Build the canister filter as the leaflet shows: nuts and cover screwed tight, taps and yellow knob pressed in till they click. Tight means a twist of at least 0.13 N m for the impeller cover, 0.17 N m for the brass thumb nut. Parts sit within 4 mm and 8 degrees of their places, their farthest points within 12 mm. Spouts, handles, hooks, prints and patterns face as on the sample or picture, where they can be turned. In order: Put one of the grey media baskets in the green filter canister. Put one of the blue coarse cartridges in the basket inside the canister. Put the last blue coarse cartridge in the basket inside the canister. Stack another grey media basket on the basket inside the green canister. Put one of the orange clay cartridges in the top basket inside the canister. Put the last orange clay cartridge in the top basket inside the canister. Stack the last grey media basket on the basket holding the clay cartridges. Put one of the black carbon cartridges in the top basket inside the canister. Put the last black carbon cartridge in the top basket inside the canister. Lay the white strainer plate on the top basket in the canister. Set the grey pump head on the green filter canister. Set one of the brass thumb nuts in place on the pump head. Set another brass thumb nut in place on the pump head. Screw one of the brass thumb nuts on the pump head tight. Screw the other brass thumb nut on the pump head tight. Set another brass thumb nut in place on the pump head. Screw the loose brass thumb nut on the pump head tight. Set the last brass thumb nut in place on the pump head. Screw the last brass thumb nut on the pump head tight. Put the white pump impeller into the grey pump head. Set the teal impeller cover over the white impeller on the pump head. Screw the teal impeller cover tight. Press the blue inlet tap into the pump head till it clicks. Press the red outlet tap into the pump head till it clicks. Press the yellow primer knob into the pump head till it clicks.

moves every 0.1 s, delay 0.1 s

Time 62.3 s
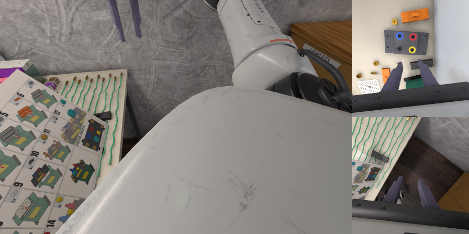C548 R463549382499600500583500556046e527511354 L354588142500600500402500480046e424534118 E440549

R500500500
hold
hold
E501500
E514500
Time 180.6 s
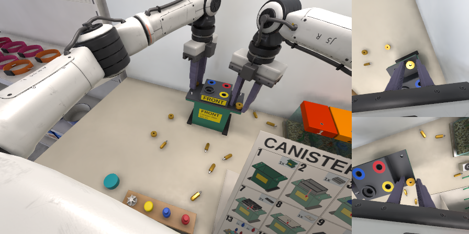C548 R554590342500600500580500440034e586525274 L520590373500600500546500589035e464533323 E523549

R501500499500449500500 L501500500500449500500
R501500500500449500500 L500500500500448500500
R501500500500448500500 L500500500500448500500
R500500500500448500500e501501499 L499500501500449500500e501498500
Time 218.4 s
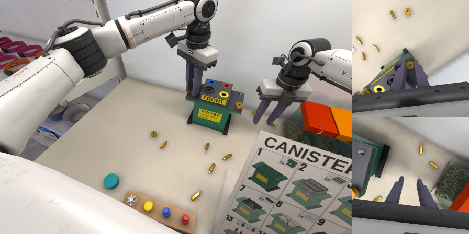C548 R582609341500600500599500489039e598535268 L516590361500600500462500592022e451535326 E523549

L499500500500552500500
L499500500500552500500e499495501
L500500500500552500500
L500500500500552500500
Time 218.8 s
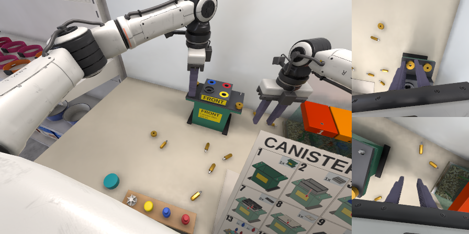C548 R582609341500600500599500489039e598535268 L516590361500600500527500596024e450534326 E523549

L500500500500552500500
L500500500500551500500
L500500500500552500500
L500500500500552500500e498497500
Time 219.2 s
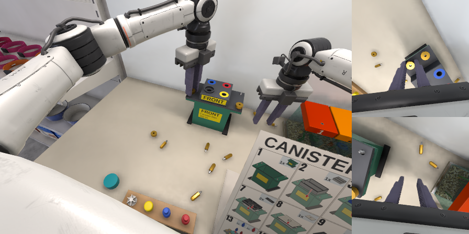C548 R582609341500600500599500489039e598535268 L516590361500600500591501542024e451534326 E523549

L500500500500548500500
L500500500500529500500
hold
hold
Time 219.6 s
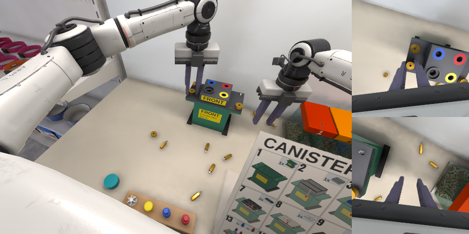C548 R582609341500600500599500489039e598535268 L516590361499600500600501499023e450534326 E523549

hold
R499500491 L500500499500501500511
R498500481
R498500470
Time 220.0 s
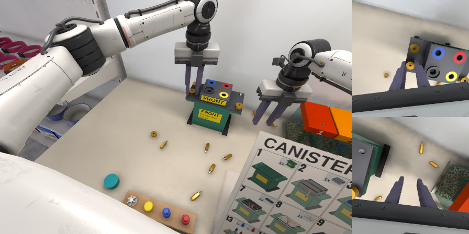C548 R581609336500600500599500489039e602535265 L516590361499600500600501498034e450534326 E523549

R497500462
R496500459
R496500461
R497500471
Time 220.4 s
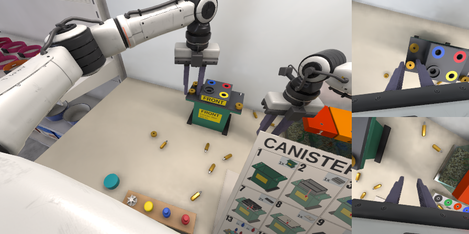C548 R580609320500600500599500489039e614534253 L516590361499600500600501498034e450534326 E523549

R498500482 L500499501
R499500491 L500492501
L500483500
L500474500
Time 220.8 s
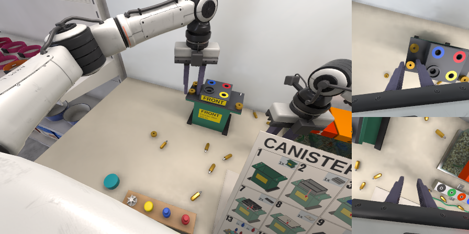C548 R580609315500600500599500489039e617534250 L515587361499600500600501498034e451532326 E523549

L500469500
L499474500
L500484500
L500492500
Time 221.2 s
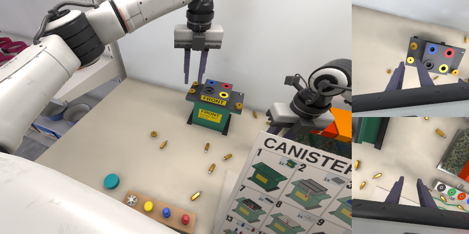C548 R580609315500600500599500489039e617534250 L515576361500600500600500498034e452527325 E523549

hold
hold
hold
B499500503
B496500511
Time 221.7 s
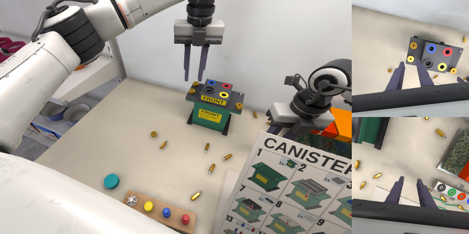C548 R580609315500600500599500489039e617534250 L515575361499600500600501498034e452527325 E523549

B493500523
R499499500 B489500535
B486499547
R499500501 L499500500 B483499556
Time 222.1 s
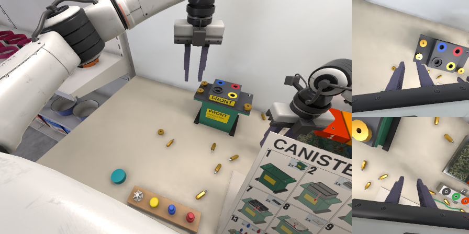C548 R579609315500600499599500489039e616534252 L515575361499600500600501498034e450527323 E523549

B481499563
R499500500 L499500500 B480499569
B479498573
L499500500 B478498575
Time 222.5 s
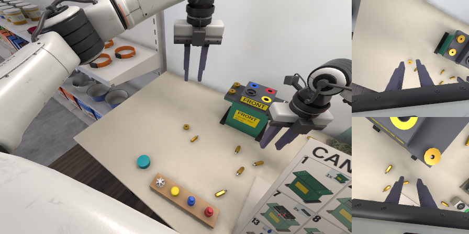C548 R579609315500600499599500489039e615534253 L515575361500600500600500498034e448527323 E523549

R500500500501499500500 B478499575
B478499573
B480499568
L501500499500500500500 B482499561
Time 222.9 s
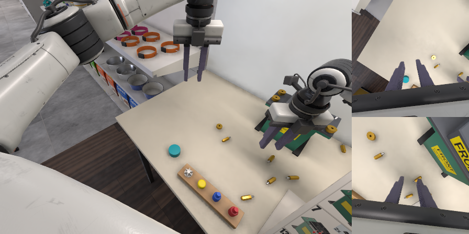C548 R579609315500600500599500490039e617534251 L515575361500600500600500498034e452527325 E523549

B484499553
R501500500 L501500500 B487499543
B491499533
R501500499500501500500 B494500521
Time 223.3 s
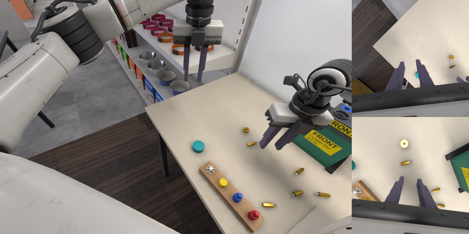C548 R579609315500600500599500490039e617534252 L515575361500600500600500498034e451527325 E523549

B497500509
R501500499 L502500500
hold
hold
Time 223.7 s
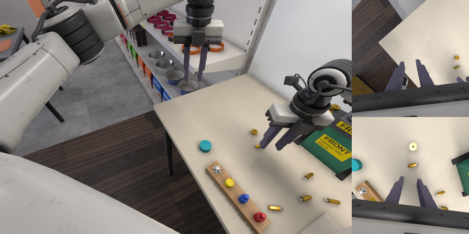C548 R580609315500600500599500489039e617534250 L516575361500600500600500498034e452527325 E523549

hold
L499500500
hold
hold
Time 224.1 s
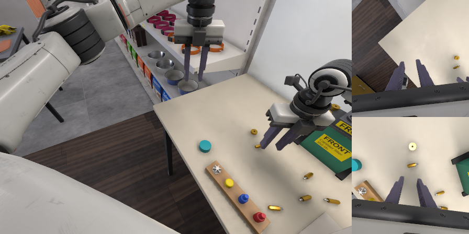C548 R579609315500600500599500489039e617534250 L515575361500600500600500498034e452527325 E523549

E493500
E472500
E439500
E406500
E383500
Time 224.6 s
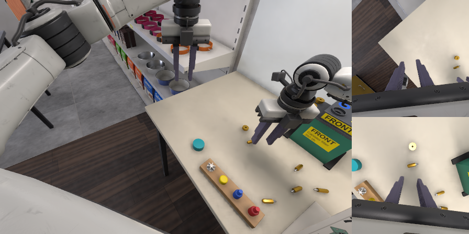C548 R565609326500600500600500504039e612534268 L495575361500600500599500513034e438527317 E514549

E376500
E386500
E412500
E448500
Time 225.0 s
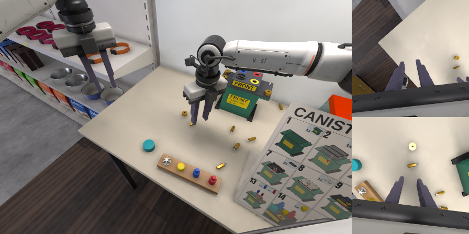C548 R510609345500600500585500553039e580534317 L431575341500600500580500560034e404527274 E484549

hold
hold
hold
hold
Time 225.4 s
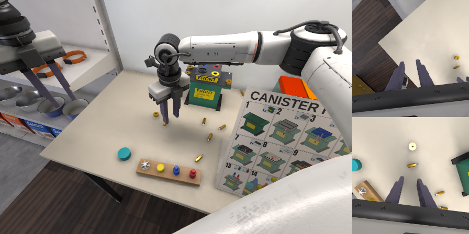C548 R496609345500600500577500563039e568534327 L418575331500600500572500570034e399527261 E477549

hold
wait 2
Re498487500 Le500499500
Re497475499
Re496473498
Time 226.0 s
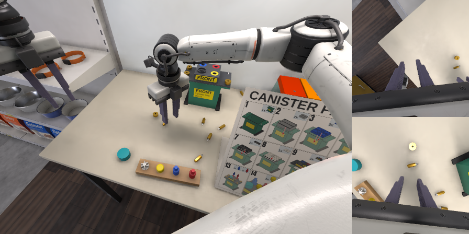C548 R495609345500600500577500563039e567528327 L418575331500600500571500570034e399527261 E477549

Re493475498
Re491473497
Re490474496
Re489475495
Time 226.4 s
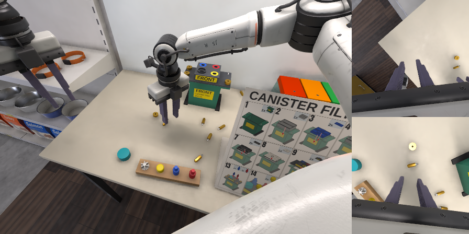C548 R495610345500600500577500563039e563517325 L418575331500600500572500570034e399527261 E477549

Re488476494
Re490480494
hold
R501500500
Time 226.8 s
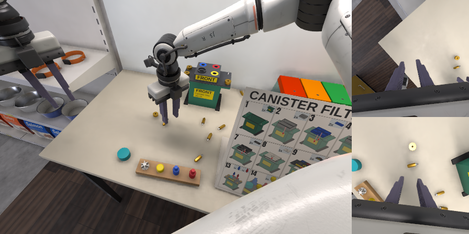C548 R495609345500600500577500563039e560509323 L418575331500600500571500570034e399527261 E477549

hold
hold
R499500501
R494503506e495508503
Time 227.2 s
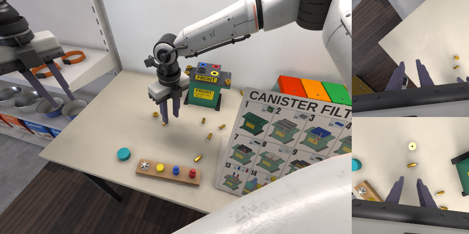C548 R495609345500600500577500563039e559509323 L418575331500600500571500570034e399527261 E477549

R487506513e489516505
R480509521e479520505
R474511527
R471512529
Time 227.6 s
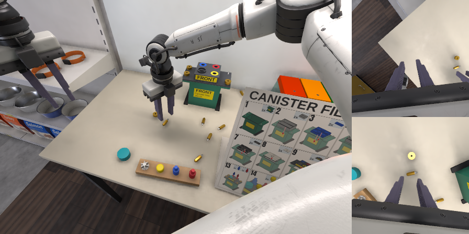C548 R485614355500600499577500563039e550517325 L418575331500600500571500570034e399527261 E477549

R474511528
R480508521501499500500
R487505513
R494503506
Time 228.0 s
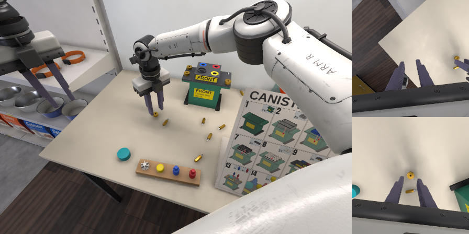C548 R478617363501600500577500564039e538526324 L418575331500600500571500570034e399527261 E477549

hold
hold
hold
R500506501500501500500
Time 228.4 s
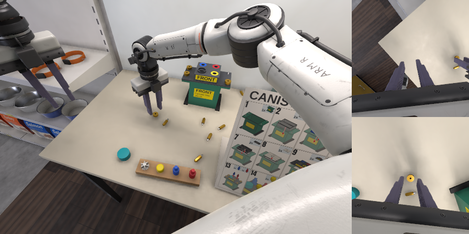C548 R478617363500600500577500564039e537526324 L418575331500600500571500570034e399527261 E477549

R500512501
R500514500499501501500
R501513500
R501511500
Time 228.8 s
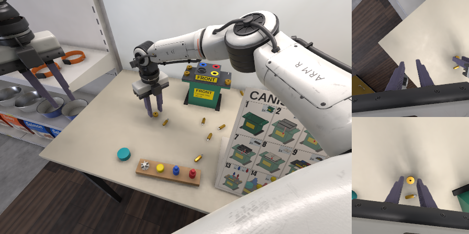C548 R478623363500600499578501563039e537530324 L418575331500600500571500570034e399527261 E477549

R500509500
hold
R500502500
R500500500501500500461
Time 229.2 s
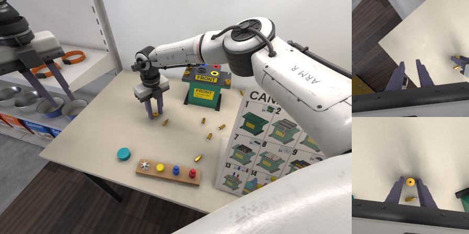C548 R478625363499600499578501563039e536532324 L418575331500600500571500570034e399527261 E477549

R500500500
R500500501500500500500
R500500500
hold
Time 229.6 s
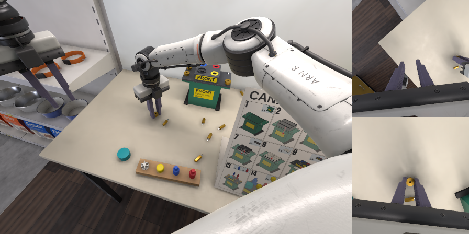C548 R478625363499600500578501563022e536531324 L418575331500600500571500570034e399527261 E477549

hold
hold
hold
R501492500
R504484499500499500500
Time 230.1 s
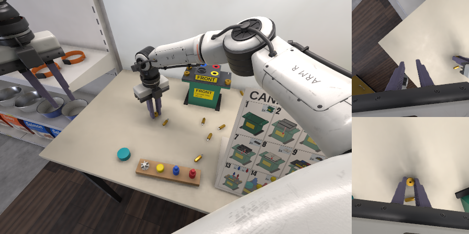C548 R478623363499600500578501563022e537531324 L418575331500600500571500570034e399527261 E477549

R514476497500498500500
R524472495500496500500
R532468495499495500500
R537467494499494499500
